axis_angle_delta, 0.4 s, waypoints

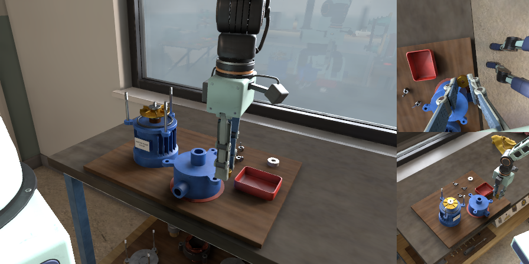R 431 22 132, 1 1 -100, -92 -39 -1, 25. Base. Camera 58 -273 423, 64 64 -42, 72 -69 4

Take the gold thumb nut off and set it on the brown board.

position: -0.3 -1.8 -8.5; rotation: -0.05 0.01 -1.00 7.8; gripper: 1.6
base: 0.0 0.0 0.0
